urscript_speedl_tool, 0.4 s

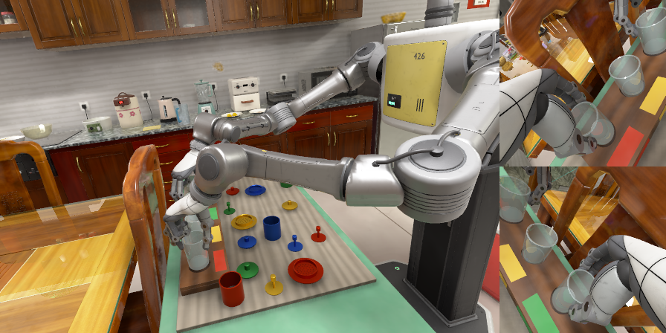R -220 382 749, 1 100 -2, -77 -1 -63, 47, tips 13 17 134, 25 81 136, 7 80 135, -11 47 60. L -174 382 524, 0 100 0, 96 0 -27, 45, tips 13 -19 134, 26 -81 136, 7 -79 136, -11 -47 60. Base. Camera 485, -4 37 93, 99 11 0

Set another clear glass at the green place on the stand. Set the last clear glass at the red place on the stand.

speedl(in_tool([0.000, -0.001, 0.029, 0.00, 0.00, 0.00]), a=5) # right
rq_move(176) # right
set_thumb([0.000, 0.000, 0.000]) # right
set_index([0.000, 0.000, 0.000]) # right
set_middle([0.000, 0.000, 0.000]) # right
set_ring([0.000, 0.000, 0.000]) # right
speedl(in_tool([-0.002, -0.001, 0.028, 0.00, 0.00, 0.00]), a=5) # left
rq_move(180) # left
set_thumb([0.000, 0.000, 0.000]) # left
set_index([0.000, 0.000, 0.000]) # left
set_middle([0.000, 0.000, 0.000]) # left
set_ring([0.000, 0.000, 0.000]) # left
set_base([0.000, 0.000, 0.000])
